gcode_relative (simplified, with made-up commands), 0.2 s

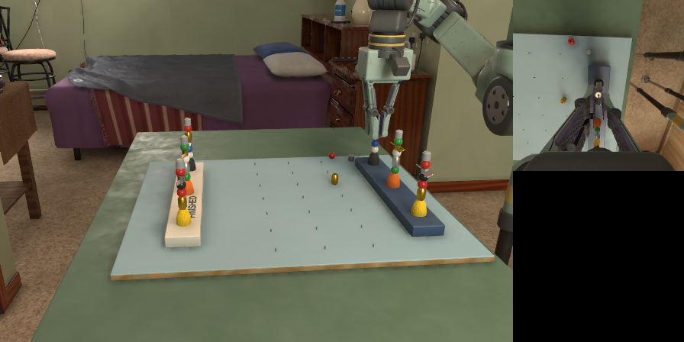R 474 -57 105, 0 0 -100, -100 -4 0, 9. Base. Camera 774 783 355, -7 -93 -37, -100 8 0

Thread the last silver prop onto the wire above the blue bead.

G91 G1 X0.0 Y0.3 Z-4.4 A0.0 B0.0 C0.0 S8.0
